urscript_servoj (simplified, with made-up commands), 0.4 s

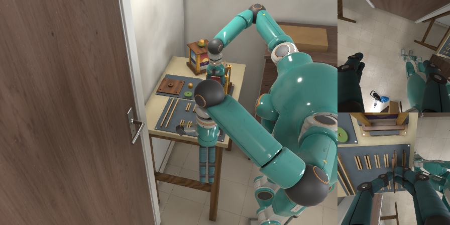R joints 69 98 -60 130 -80 78 63, 326 -326 152, -6 5 -100, -97 23 7, 0, tips 0 -9 145, 12 8 146, -12 8 147. L joints 110 90 -61 98 -65 115 -49, 398 351 417, 0 -1 -100, 0 -100 1, 126, tips 0 75 145, 12 -74 147, -12 -74 147. Torso joints 465. Base. Camera 430 937 1111, 9 -74 -66, -100 -7 -5
right: servoj([1.2005, 1.7181, -1.0422, 2.2762, -1.4025, 1.3604, 1.0940])
right: rq_move(255)
right: set_thumb([0.000, -0.009, 0.145])
right: set_index([0.012, 0.008, 0.146])
right: set_middle([-0.012, 0.008, 0.147])
left: servoj([1.9271, 1.5706, -1.0653, 1.7173, -1.1350, 2.0106, -0.8527])
left: rq_move(0)
left: set_thumb([0.000, 0.075, 0.145])
left: set_index([0.012, -0.074, 0.147])
left: set_middle([-0.012, -0.074, 0.147])
set_torso([0.465])
set_base([0.000, 0.000, 0.0000])

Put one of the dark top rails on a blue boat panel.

right: servoj([1.1841, 1.8982, -1.0001, 2.0155, -1.2100, 1.4293, 0.6644])
right: set_thumb([0.000, -0.001, 0.142])
right: set_index([0.012, 0.002, 0.144])
right: set_middle([-0.012, 0.002, 0.144])
set_base([0.000, 0.000, -0.0001])
